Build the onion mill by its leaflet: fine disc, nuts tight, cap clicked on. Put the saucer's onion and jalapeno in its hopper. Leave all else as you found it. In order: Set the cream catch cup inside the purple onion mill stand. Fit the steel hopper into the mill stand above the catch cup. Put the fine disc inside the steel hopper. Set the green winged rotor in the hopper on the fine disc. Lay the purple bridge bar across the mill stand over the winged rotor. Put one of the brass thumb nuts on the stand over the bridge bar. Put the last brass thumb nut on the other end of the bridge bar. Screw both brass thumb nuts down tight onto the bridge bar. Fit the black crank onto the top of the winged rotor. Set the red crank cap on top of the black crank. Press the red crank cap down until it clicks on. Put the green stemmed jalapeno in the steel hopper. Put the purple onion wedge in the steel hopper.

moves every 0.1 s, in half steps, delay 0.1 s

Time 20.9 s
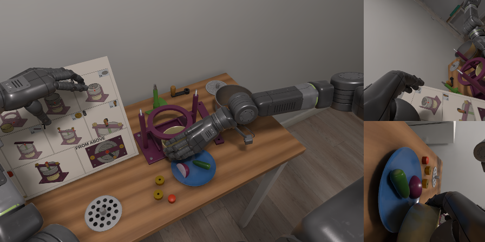C548 R503656364435566537450499413096t515488622i521604624m504605625r487604622l473594607e620611379 L433602352518587546432545442096t515512623i521394624m504394625r487393622l472396602e449610269

R509494495t500492496i500511495m500509496r500509496l500509495
R520492489i500509495r500508496l500512493
R544488478503500500500t500496498i500506497
R564484464504498499500t502499500i500501499l499509494
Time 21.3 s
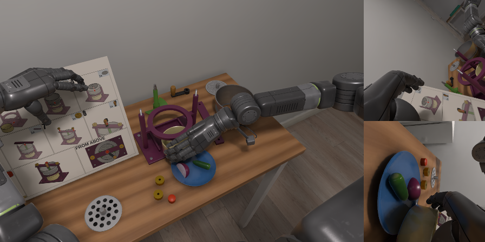C548 R505655363435566537449498414096t515480619i521613620m504613622r488613618l473605601e622611379 L433602352518587546432545442096t515512623i521394624m504394625r487393622l472396602e449610269

R566482455503498498500t502500500r500501499
R548484451500500497500
R504494448498508494500t498500500
R461502442494516492500t498500500
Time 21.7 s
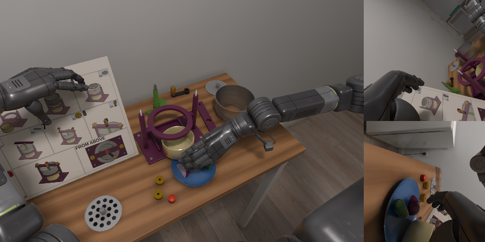C548 R515652355436567538449500414096t517480619i521613620m504614621r488614617l472612597e631612378 L434602352518587546432545442096t515512623i521394624m504394625r487393622l472396602e449610269

R426510433493522491500
R416512434493524491500
R425508442494522492500
R444506462495516494500
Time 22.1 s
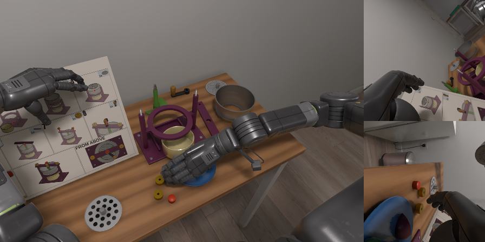C548 R502655343446573543438500421096t515480619i521613620m504614621r488614617l472612597e616623373 L433602352518587546432545442096t515512623i521394624m504394625r487393622l472396602e449610269

R467504493498508497500
R477504519
R483504534
R483504537
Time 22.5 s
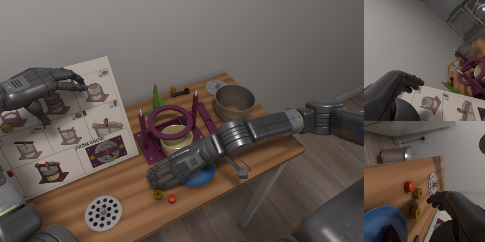C548 R495656342450574544434500425096t515480619i521613620m504614621r488614617l472612597e605627369 L433602352518587546432545442096t515512623i521394624m504394625r487393622l472396602e449610269

R482504535
R482502535
R484502531
R488502527
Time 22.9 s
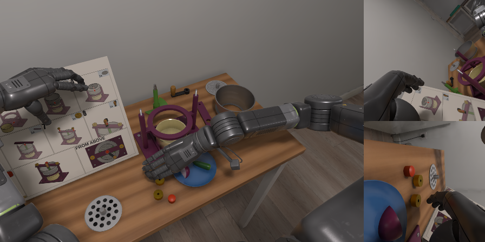C548 R491657349450574544434500425096t515480619i521613620m504614621r488614617l472612597e604624370 L433602352518587546432545442096t515512623i521394624m504394625r487393622l472396602e449610269

R492500516
hold
hold
hold
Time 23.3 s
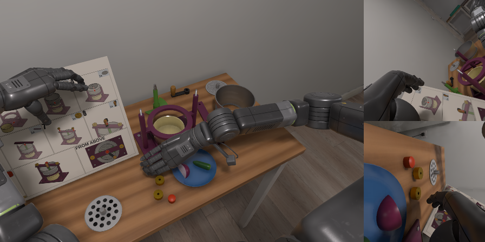C548 R490658352450574544434500425096t516480619i521613620m504614621r488614617l472612597e603622371 L433602352518587546432545442096t515512623i521394624m504394625r487393622l472396602e449610269

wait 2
R508498488
R517494476
R526486459
R530472451
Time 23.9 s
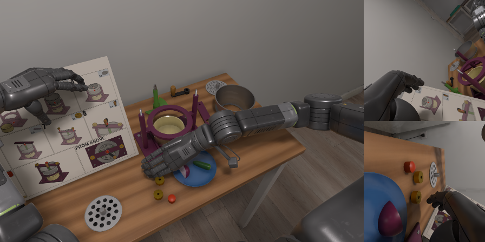C548 R491657349450574544434500425096t515480619i521613620m504614621r488614617l472612597e604623371 L433602352518587546432545442096t515512623i521394624m504394625r487393622l472396602e449610269

R528450452
R523428464
R517410473
R514408476
